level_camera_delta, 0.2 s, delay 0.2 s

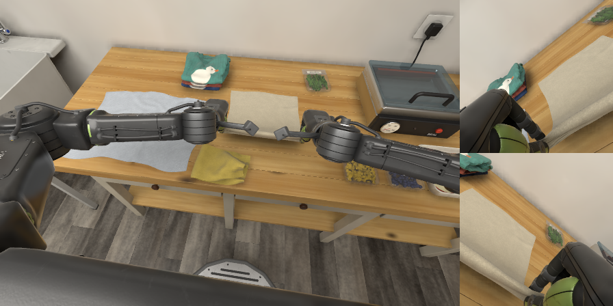R 210 493 382, 4 98 21, 15 -21 97, 0, tips 14 37 125, 17 50 125, 6 45 63, -10 43 56, -22 42 51. L -24 491 417, 4 98 21, -13 21 -97, 0, tips 15 -38 125, 16 -52 126, 6 -45 63, -10 -43 56, -22 -41 51. Base. Head 8 56. Camera 1427, 0 83 55, 100 0 0

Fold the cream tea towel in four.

R495490463504500499501t504523492i504482492m500500500r500500500l500500500 L494490463504500500501t503478492i504521491m500500500r500500500l500500500 B500500500 E499500
